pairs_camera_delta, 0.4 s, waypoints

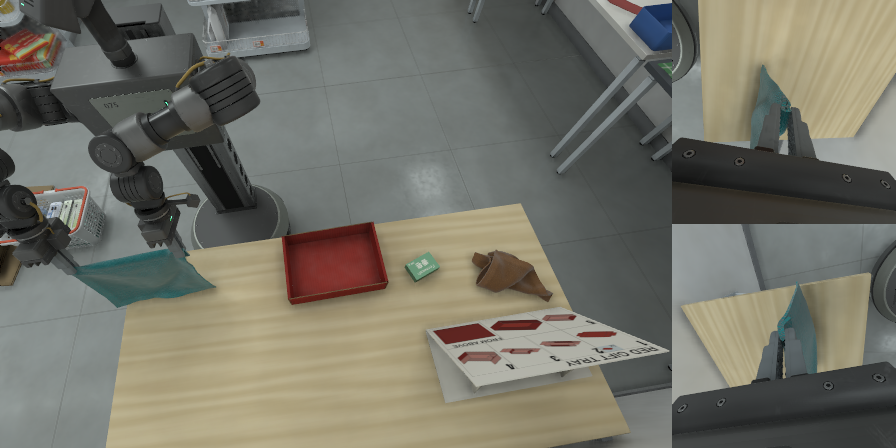R -657 109 789, 7 72 69, -15 -68 72, 5. L -396 67 804, 7 72 69, 16 68 -72, 11. Base. Camera 995, -2 -45 -89

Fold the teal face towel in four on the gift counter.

R: position x=-11 y=-19 z=-23 rotation rx=-1.9 ry=+0.3 rz=-0.1 grip=-1 | L: position x=-11 y=-19 z=-23 rotation rx=-2.2 ry=+0.5 rz=+0.0 grip=-5 | base forward=+0 left=+0 turn_left=+0.0
